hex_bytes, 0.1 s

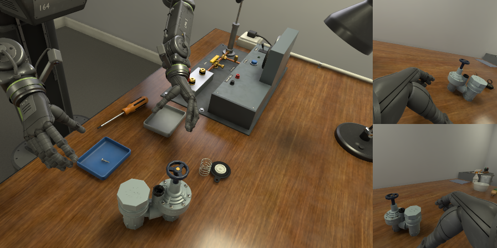R -162 399 359, 69 72 -6, 12 -20 -97, 81, tips 13 -10 103, 18 89 104, 3 90 105, -11 90 102, -24 88 86. L 19 448 515, -42 56 -72, -86 0 51, 81, tips 13 10 103, 18 -89 104, 3 -90 105, -11 -90 102, -24 -88 86. Camera 566, 8 67 74, 99 -12 0

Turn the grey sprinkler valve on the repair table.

7EF82986E78F88389F00080080080080080080080080080080080080080080080080B7F880F800800800000800800800800800800800800800800800800800800800
